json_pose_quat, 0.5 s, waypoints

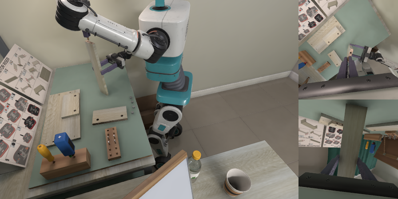R 433 97 959, 42 91 0, -91 42 0, 70. L 433 110 1189, 0 0 -100, 0 -100 0, 6. Base. Camera -105 863 1534, 20 -69 -69, -97 -25 -4
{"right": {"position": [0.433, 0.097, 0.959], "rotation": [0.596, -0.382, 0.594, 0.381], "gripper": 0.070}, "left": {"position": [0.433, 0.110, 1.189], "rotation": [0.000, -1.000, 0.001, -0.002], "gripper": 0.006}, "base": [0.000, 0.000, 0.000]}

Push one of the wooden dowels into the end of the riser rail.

{"right": {"position": [0.432, 0.098, 0.958], "rotation": [0.596, -0.383, 0.594, 0.381], "gripper": 0.060}, "left": {"position": [0.422, 0.109, 1.179], "rotation": [0.000, -1.000, 0.000, -0.002], "gripper": 0.000}}
